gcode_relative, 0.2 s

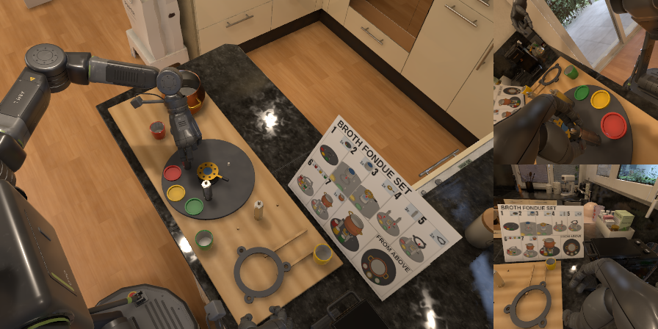R 367 -311 229, 22 48 -85, 91 -42 0, 35, tips 15 21 124, 24 71 125, 6 72 125, -10 40 66, -22 39 60. L 454 218 101, 1 0 -100, 21 98 0, 17, tips 14 -31 124, 23 -64 126, 6 -62 125, -10 -42 56, -22 -42 51. Base. Camera 244 -437 1074, 30 45 -84, 84 -54 0

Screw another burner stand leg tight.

T1 G91 G1 X0.4 Y-0.1 Z-0.2 A0.0 B0.0 C0.0 S35.1
T2 G91 G1 X0.7 Y-0.1 Z-0.4 A0.1 B-0.2 C-21.7 S2.2
